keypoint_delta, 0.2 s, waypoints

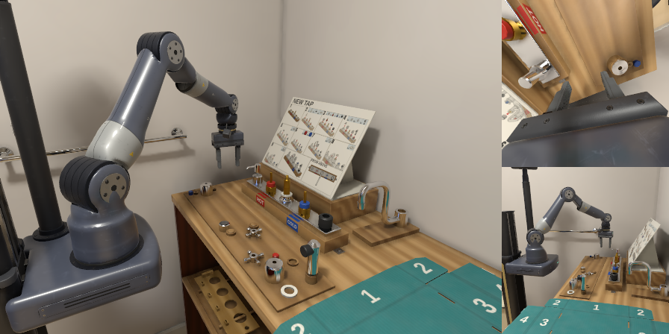R -86 381 1107, 0 100 0, -94 0 -34, 59. Base. Camera 510, 0 34 94, 100 1 0

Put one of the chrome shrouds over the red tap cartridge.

R470510500502500454498500546 B500500500
